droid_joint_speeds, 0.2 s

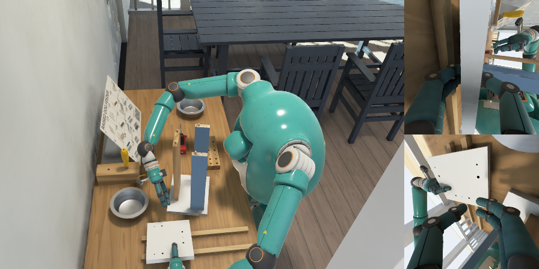R joints 83 37 -87 78 -41 42 -58, 457 77 109, -20 76 -62, -20 -65 -73, 15, tips 0 -17 145, 12 16 147, -12 15 147. L joints 51 59 -65 56 -22 80 -119, 450 261 62, -10 -93 -34, -4 -34 94, 11, tips 0 14 144, 12 -14 146, -12 -14 146. Torso joints 478. Base. Camera 541 918 1283, -19 -70 -68, -97 23 4

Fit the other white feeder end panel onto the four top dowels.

[0.00, 0.00, 0.00, 0.01, 0.00, 0.00, 0.00, 0.72, 0.000, -0.064, -0.002, 0.000, 0.062, 0.001, 0.000, 0.068, -0.001, 0.01, 0.11, 0.03, 0.17, 0.01, -0.05, 0.09, 1.00, 0.000, 0.000, 0.000, 0.000, 0.000, 0.000, 0.000, 0.000, 0.000, 0.000, 0.000, 0.000, 0.00]
